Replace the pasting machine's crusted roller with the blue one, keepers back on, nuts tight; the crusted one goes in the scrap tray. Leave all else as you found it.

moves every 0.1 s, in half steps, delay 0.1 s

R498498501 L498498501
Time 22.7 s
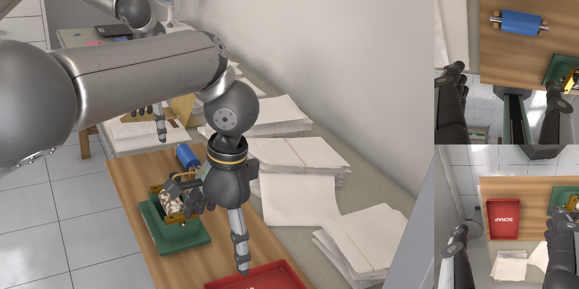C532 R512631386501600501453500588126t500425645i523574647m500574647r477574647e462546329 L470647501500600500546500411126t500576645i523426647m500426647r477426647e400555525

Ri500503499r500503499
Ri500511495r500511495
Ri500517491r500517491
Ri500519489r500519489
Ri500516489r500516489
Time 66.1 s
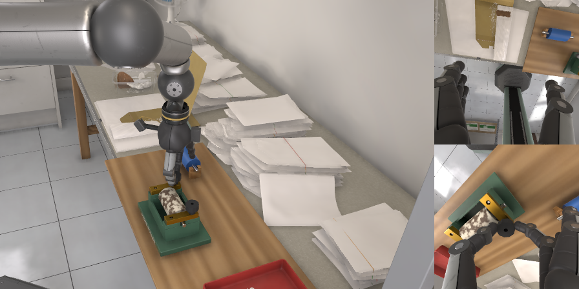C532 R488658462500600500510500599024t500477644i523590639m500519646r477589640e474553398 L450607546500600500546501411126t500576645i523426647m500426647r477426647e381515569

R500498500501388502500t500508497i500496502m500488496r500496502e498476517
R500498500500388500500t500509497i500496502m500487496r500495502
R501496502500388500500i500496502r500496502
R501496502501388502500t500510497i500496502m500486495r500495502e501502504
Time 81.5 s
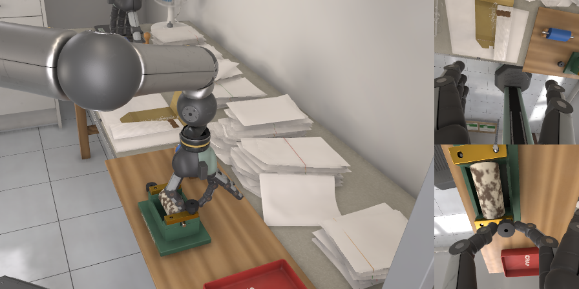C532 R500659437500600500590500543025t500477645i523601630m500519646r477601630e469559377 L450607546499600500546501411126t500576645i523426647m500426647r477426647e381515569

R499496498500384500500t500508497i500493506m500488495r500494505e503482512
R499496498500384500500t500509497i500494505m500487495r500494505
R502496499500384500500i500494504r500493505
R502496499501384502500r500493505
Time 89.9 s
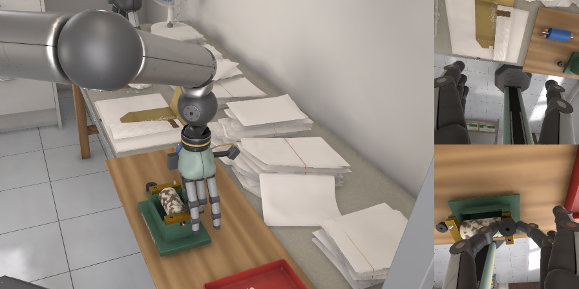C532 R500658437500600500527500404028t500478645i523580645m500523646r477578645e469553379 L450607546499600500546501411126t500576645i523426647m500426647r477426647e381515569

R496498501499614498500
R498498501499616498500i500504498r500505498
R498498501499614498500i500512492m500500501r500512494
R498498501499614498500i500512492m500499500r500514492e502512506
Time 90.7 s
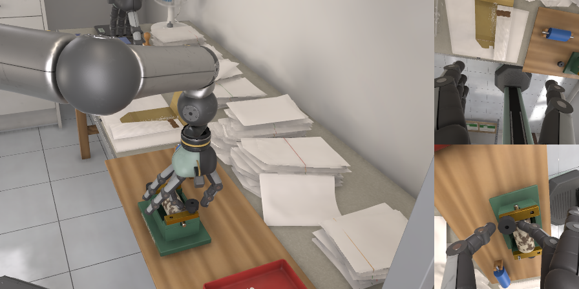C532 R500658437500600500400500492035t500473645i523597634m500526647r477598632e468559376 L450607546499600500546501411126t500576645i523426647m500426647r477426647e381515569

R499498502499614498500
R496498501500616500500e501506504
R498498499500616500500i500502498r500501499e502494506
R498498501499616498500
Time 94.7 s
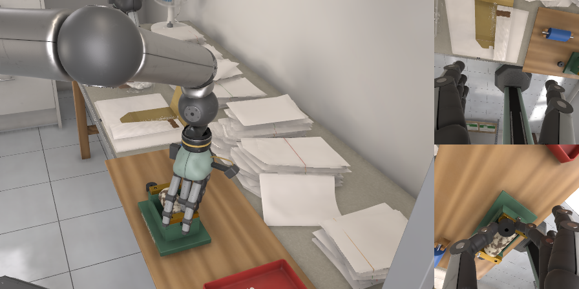C532 R501658436500600500478500402024t500478644i523579645m500520646r477578645e469551380 L450607546499600500546501411126t500576645i523426647m500426647r477426647e381515569

R493496506502382501500e502502506
R493498504501384502500t500506498i500499500m500487496e502496508
R492498502500396500500t500502499i500499500m500496499
R494496502500422500500t500499500i500501500m500501500
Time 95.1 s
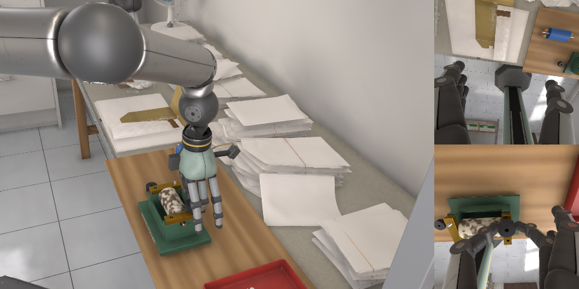C532 R500658437500600500551500414024t500479644i523578645m500520646r477578645e469551380 L450607546499600500546501411126t500576645i523426647m500426647r477426647e380515569

R494498502500486500500i500501500
R496498501500548500500t500499500
R496498499500588500500t500499500m500500499
R498498501499606498500t500496500m500501499
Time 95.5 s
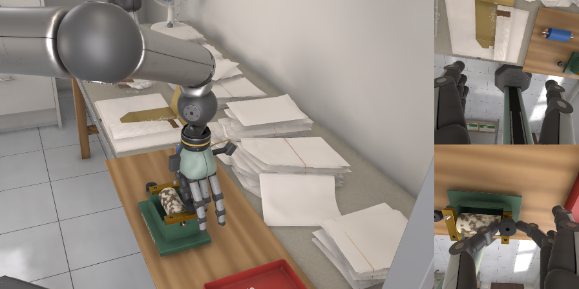C532 R500658437500600500547500412028t500478644i523579645m500523647r477578645e469551380 L450607546500600500546501411126t500576645i523426647m500426647r477426647e380515569

R499498502499616498500m500503500e503510503
R498498501499618498500
R496498501499614498500t500499500
R496498501499616498500t500499500i500509495r500509495
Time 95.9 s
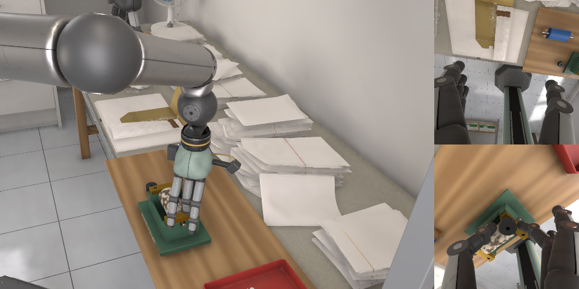C532 R500658437500600500463500407033t500474644i523579645m500525646r477578645e469554378 L450607546500600500546501411126t500576645i523426647m500426647r477426647e381515569

R498498501499616498500i500514492r500515491
R498498501500616500500t500499500i500514492r500519488
R498498501500616500500i500513491r500515490e502508501
R498498501499614498500t500499500i500509493r500511492
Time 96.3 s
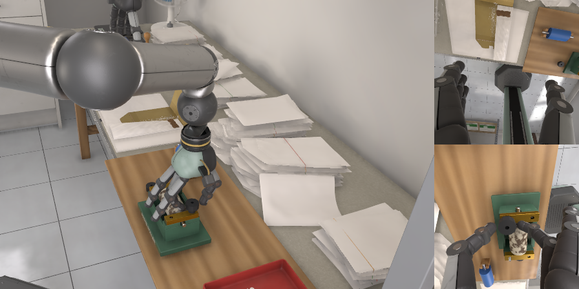C532 R500658437500600500405500469034t500474644i523593637m500525646r477594636e469558377 L450607546499600500546501411126t500576645i523426647m500426647r477426647e381515569

R498498501499616498500m500501500e501506504
R496500499498614501500e503496510
R496496501500614500500i500504497
R498496501499616498500r500501499
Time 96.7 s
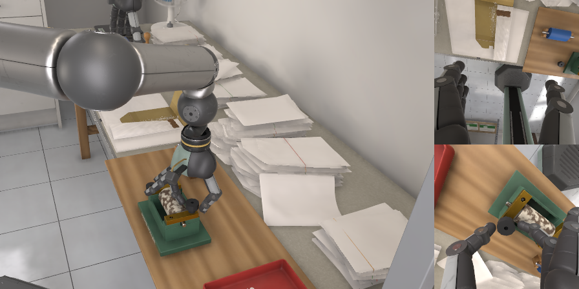C532 R500658437500600500416500554035t500473644i523597634m500526646r477601630e469558377 L450607546499600500546501411126t500576645i523426647m500426647r477426647e381515569

R498498499498616499500i500504496e504498505
R498498501499616498500i500503497
R497498503499614498500e502504508 L496500501
R496500501500614500500e503496510
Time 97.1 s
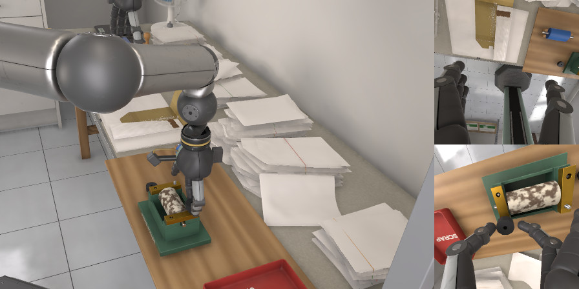C532 R500658437500600500488500599036t500473644i523602630m500526646r477602629e469559377 L450607546500600500546501411126t500576645i523426647m500426647r477426647e381514569

R498496501500616500500
R498496501499614498500t500501500m500499500e502504506
R496498499499616498500t500504500m500495500e502500506
R498496501499614498500e502496508
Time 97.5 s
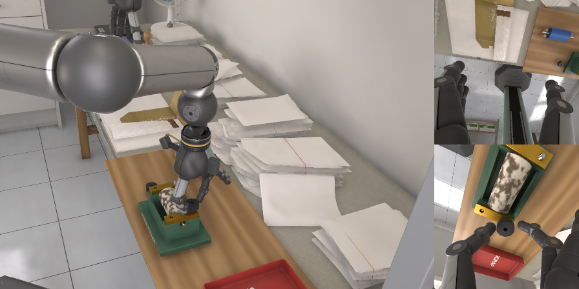C532 R500658437500600500568500573035t500473644i523602629m500526646r477602629e469559377 L450607546499600500546501411126t500576645i523426647m500426647r477426647e380515569

R498498501499602498500m500495500
R496498501500578500500t500504500m500495500
R498496501500514500500t500501500e503496503
R498498501500450500500t500502500i500499501m500496499r500499501
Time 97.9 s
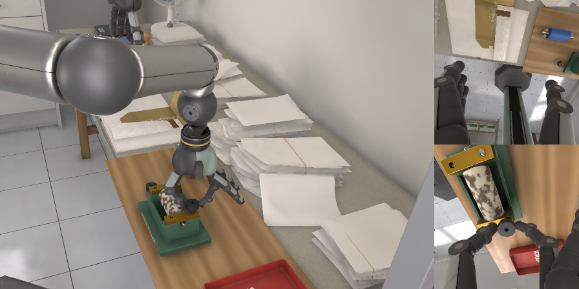C532 R500658437500600500598500518026t500476645i523602629m500520647r477602629e468560377 L450607546499600500546501411126t500576645i523426647m500426647r477426647e380515569

R498500501500410500500t500506498i500495504m500490496r500495504
R498500499501392502500t500510497i500494505m500486494r500494505e502488508
R496498499501384502500i500494505r500494505
R498496501500382500500t500511497i500494505m500486495r500494505
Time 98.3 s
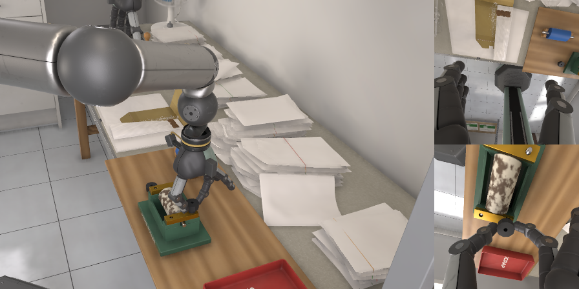C532 R500658437499600500564500577023t500477644i523598633m500518646r477598633e469557377 L450607546499600500546501411126t500576645i523426647m500426647r477426647e381515569

R498496501500386500500i500493505r500493505
R500496500502384501500i500493505r500493505
R500496500502384501500i500493504r500493504
R501496502500386500500i500493504r500493504e503484512
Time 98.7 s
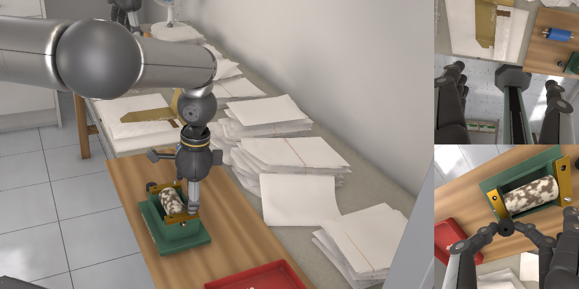C532 R500658437499600500481500598023t500478644i523590639m500518646r477590639e469555378 L450607546500600500546501411126t500576645i523426647m500426647r477426647e381515569

R501498502500386500500i500493504r500493504
R501496504502386499500i500493504r500493504e502480514
R501496504502382499500
R501496504500384500500e502496508
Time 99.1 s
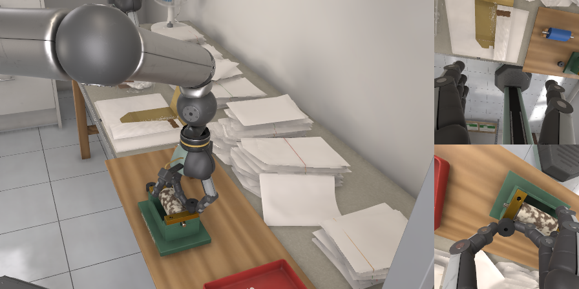C532 R500658436500600500413500549023t500478644i523582643m500518646r477582644e469551379 L450607546499600500546501411126t500576645i523426647m500426647r477426647e381515569

R499496504500384500500e504508505
R499498504502384501500
R500498506502384501500e504502505
R498496507500382500500
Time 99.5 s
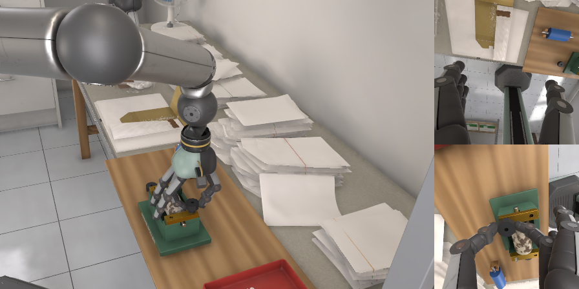C532 R500658436500600500407500464023t500479644i523580644m500519646r477580645e469551379 L450607546499600500546501411126t500576645i523426647m500426647r477426647e381515569

R497496505500384500500
R497496505502384501500e501504504
R497494505502384501500
R495494505501386502500e502498508
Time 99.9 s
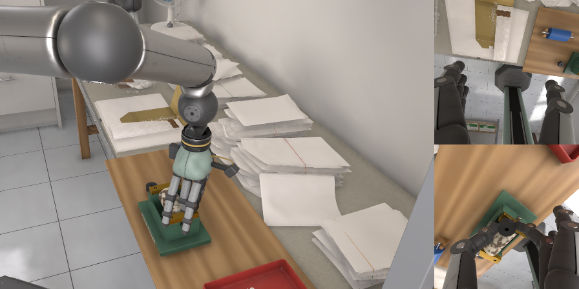C532 R500658436500600500469500405023t500479644i523580644m500519646r477580645e469551379 L450607546499600500546501411126t500576645i523426647m500426647r477426647e381515569

R495494505500386500500e503510503
R495492504502386499500
R496494501502398501500
R497496503501418502500
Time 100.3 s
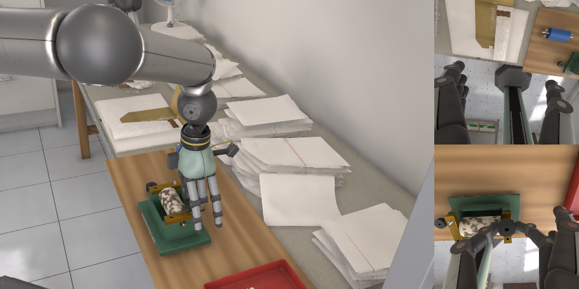C532 R500657437500600500552500414023t500479644i523580644m500519646r477580645e469551379 L450607546500600500546501411126t500576645i523426647m500426647r477426647e381515569

R499498502500452500500
hold
hold
hold
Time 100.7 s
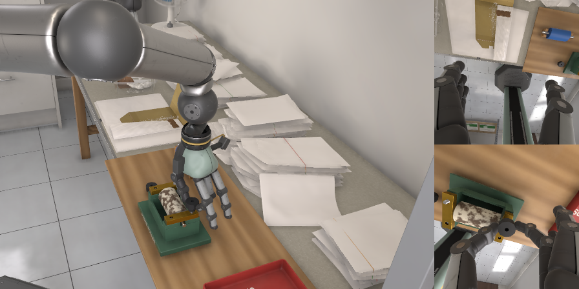C532 R500657437500600500574500433023t500479644i523580644m500519646r477580645e469550380 L450607546499600500546501411126t500576645i523426647m500426647r477426647e381515569

R496488501
R496480499
R498480492500506500500
R498484484500518500500
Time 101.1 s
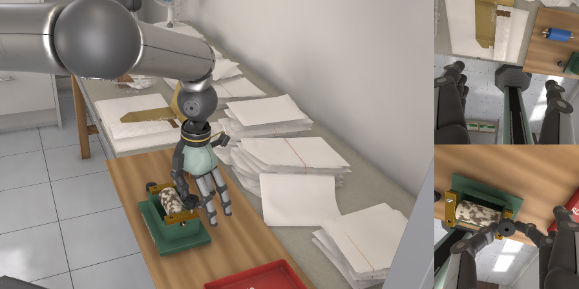C532 R500655437500600500574500433023t500479644i523580644m500519646r477580645e468549379 L450607546499600500546501411126t500576645i523426647m500426647r477426647e381515569

R498490469500544500500
R496494455500570500500
R497498451499584498500e485508467
R498498453498592499500
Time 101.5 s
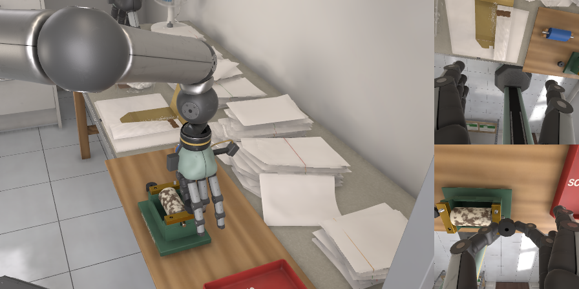C532 R500653429500600501542501409023t500479644i523580644m500519646r477580645e466550372 L450607546499600500546501411126t500576645i523426647m500426647r477426647e381515569

R497500457498596501500
R496506462500596500500
R497516466499598498500
R497528474498596499500e497518490
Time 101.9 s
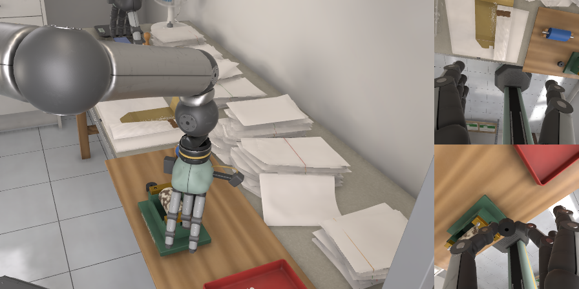C532 R500655419500600500470500405023t500479644i523580644m500519646r477580645e462554364 L450607546499600500546501411126t500576645i523426647m500426647r477426647e381515569

R498540484498598499500e502516499
R498550494499594498500t500506498i500499500m500488496r500499500e506524507
R498560499500572500500t500502499m500496499e509532512
R498562501500544500500t500501500i500501500m500499500r500501500e514528519
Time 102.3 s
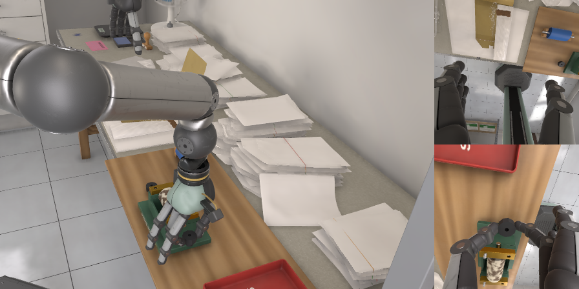C532 R500665416500600500415500447023t500479644i523579645m500519646r477579645e461558363 L450607546499600500546501411126t500576645i523426647m500426647r477426647e380515569

R496556501499522498500t500501500i500501500r500501500e513522517
R496542501t500501500m500500499
R498528501t500500499
R498516501t500498500m500502500
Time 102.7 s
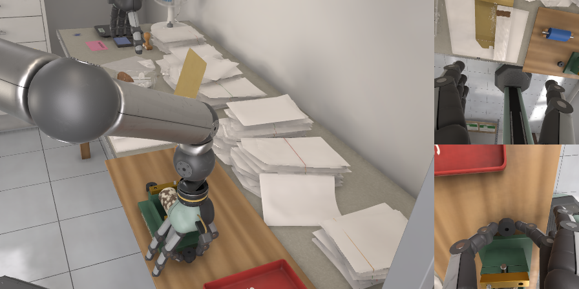C532 R500677416500600500408500460026t500478645i523580644m500521646r477580645e463563366 L450607546499600500546501411126t500576645i523426647m500426647r477426647e381515569

R498506501t500493500i500505497m500506500r500505497
R496500499500500500500t500491500i500512493m500508500r500512493
Rt500494500i500514492m500505500r500517489
R498496501i500513491r500515489
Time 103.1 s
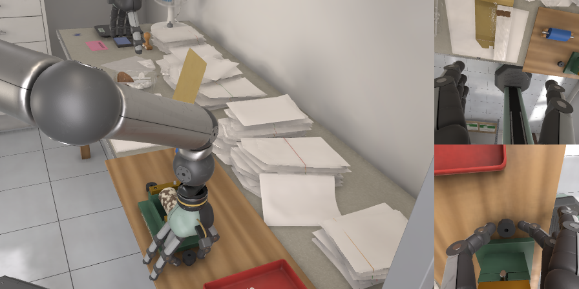C532 R500678416500600500408500460038t500471645i523588640m500527646r477588640e464564367 L450607546499600500546501411126t500576645i523426647m500426647r477426647e381515569

Ri500510492r500510492
Ri500508493r500506495
R498494501r500504497
R498484501
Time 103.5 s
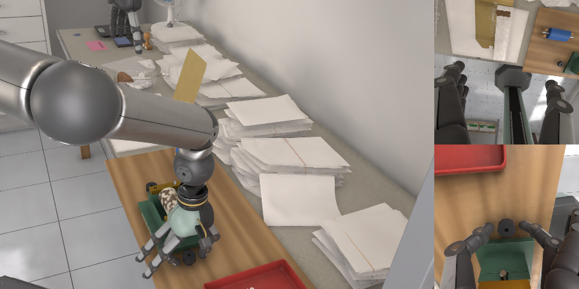C532 R500678416500600500408500460040t500470645i523600631m500528646r477601631e464564367 L450607546499600500546501411126t500576645i523426647m500426647r477426647e381515569

R498468501t500496500i500502499m500504500r500501499
R496452501t500493500m500508500
R496440501t500490500m500511500
R498434501t500488500m500512500r500502498
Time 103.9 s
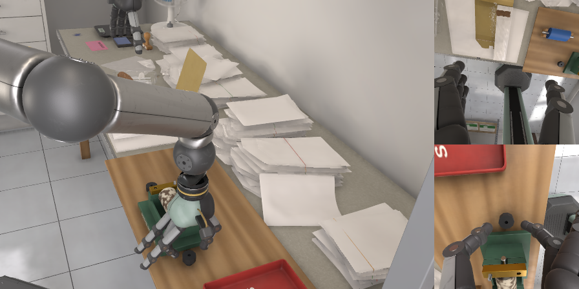C532 R500669416500600500408500460052t500465645i523603629m500535646r477600631e462561364 L450607546499600500546501411126t500576645i523426647m500426647r477426647e381515569

R496436507t500488500m500512500
R491446521t500487500m500511500
R489462534t500490500m500509500
R484478548t500493500e520484536
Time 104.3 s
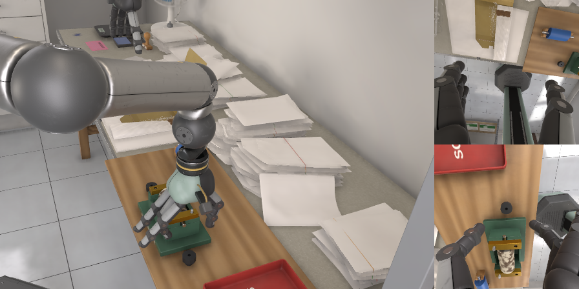C532 R499658419500600500408500460077t500453645i523603629m500547647r477600631e461558363 L450607546499600500546501411126t500576645i523426647m500426647r477426647e381515569

R482492555
R480498557r500503497
R482500548
R489498534
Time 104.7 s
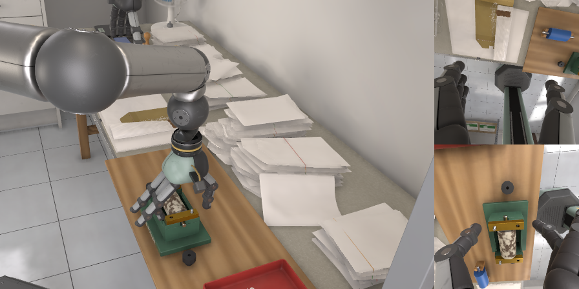C532 R495657431500600500408500460085t500448645i523603629m500551647r477600631e465556370 L450607546499600500546501411126t500576645i523426647m500426647r477426647e381514569

R493498519
Rr500504497
R496498501
Rr500502498
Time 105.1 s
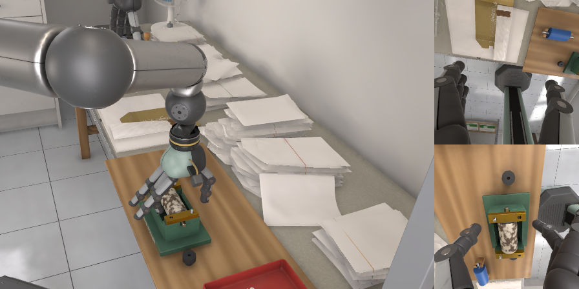C532 R495657434500600500408500460085t500448645i523603629m500551647r477602630e467556373 L450607546499600500546501411126t500576645i523426647m500426647r477426647e381514569

hold
R498502499
R497508497
R497518497t500501500m500498500
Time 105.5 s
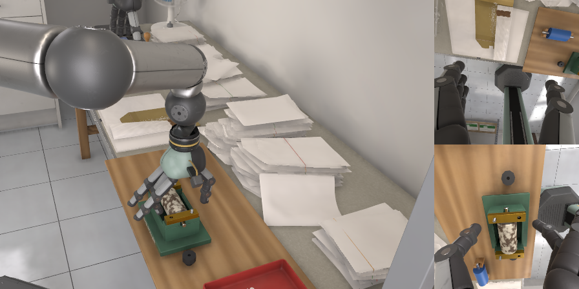C532 R494657434500600500408500460085t500448645i523603629m500551647r477603629e467556373 L450607546500600500546501411126t500576645i523426647m500426647r477426647e381514569

R498526499t500505500i500498501m500493500r500498502
R498526501t500501500i500499500m500499500r500499500
R498520501500502500500t500504500i500501499m500497500r500500499
R498510499t500506500m500495500r500501499
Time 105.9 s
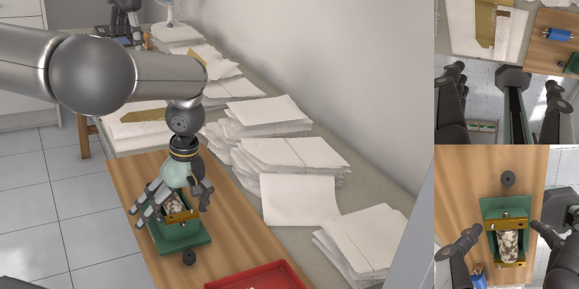C532 R494663434500600500408500460080t500450645i523601630m500547647r477601630e467558374 L450607546499600500546501411126t500576645i523426647m500426647r477426647e381514569

Rt500509500m500495500
Rt500503500m500495500
Rt500497500m500499500
Rt500501500i500498502m500492500r500498502
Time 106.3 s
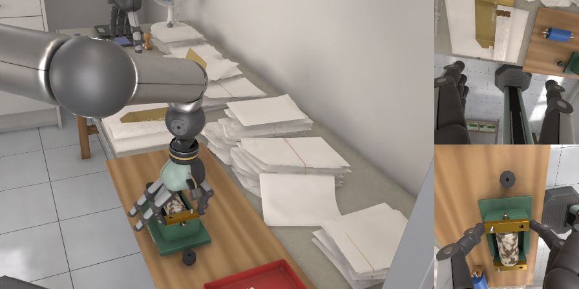C532 R494664434500600500408500461072t500454645i523603629m500544647r477603629e467559374 L450607546499600500546501411126t500576645i523426647m500426647r477426647e381514569

Rt500506500i500494505m500486499r500494505
Rt500510500i500494505m500482498r500494505
R499494502i500494505m500484498r500494505
R499484502t500513499i500494505m500482497r500494505
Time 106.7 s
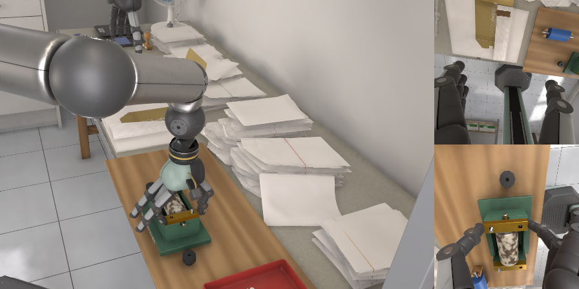C532 R494664434500600500408500461069t500454645i523598633m500541647r477598633e467559374 L450607546500600500546501411126t500576645i523426647m500426647r477426647e381514569

R498470501i500494505r500493505
R498456501i500493505r500493505
R500452494t500512499i500494504r500493504e495474497
R504458484r500493504e493480489
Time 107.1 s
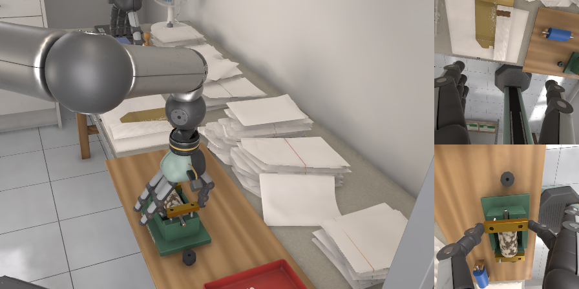C532 R494657434500600500408500461069t500455645i523591639m500541647r477590639e467557373 L450607546499600500546501411126t500576645i523426647m500426647r477426647e381514569

R507470471i500496502r500494503e488488480
R511484458i500496502r500494503e487498475
R517494441i500496502r500494503e483508469
R522496428i500496502r500495502e477502461
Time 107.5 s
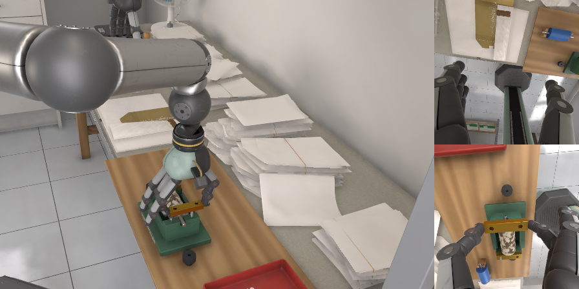C532 R497652426500600500408500461069t500455645i523585642m500541647r477582643e464554368 L450606546500600500546500411126t500576645i523426647m500426647r477426647e381515569

R521498426i500496502r500496502
R519500435
R515510448i500496502
R513524457
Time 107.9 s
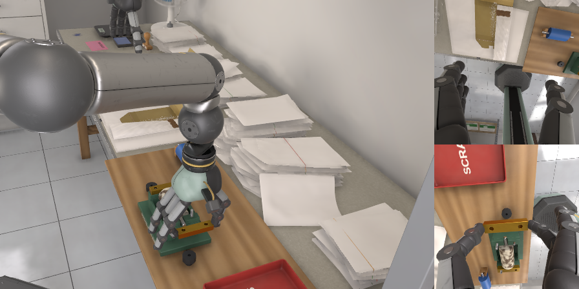C532 R502653410500600500408500461069t500455645i523581644m500541647r477578645e458556359 L450607546499600500546501411126t500576645i523426647m500426647r477426647e381515569

R507542473
R501556487
R499564498
R498570501
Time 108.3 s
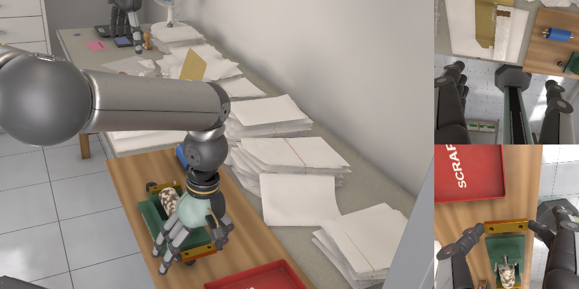C532 R504664405499600500408499461069t500455645i523579645m500541647r477577645e458559358 L450607546499600500546501411126t500576645i523426647m500426647r477426647e381515569

R496566501
R497548503
R496534501t500506500m500491499
R498522501t500501500m500500501
